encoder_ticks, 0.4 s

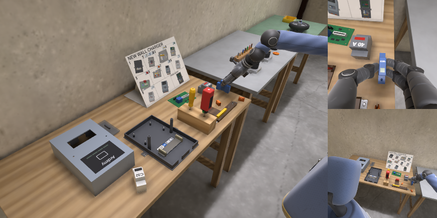R joints 86 44 -84 106 -67 -20 -149, 886 -151 75, 48 23 -85, 43 -90 0, 11, tips 0 -18 175, 15 16 177, -15 16 177. Torso joints 618. Base. Camera -64 713 790, 72 -35 -60, -42 -91 2
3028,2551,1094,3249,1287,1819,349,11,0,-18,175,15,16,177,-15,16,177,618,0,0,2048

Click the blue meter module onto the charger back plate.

3076,2577,1102,3369,1220,1833,465,0,0,12,160,15,-8,166,-15,-8,166,617,0,0,2048
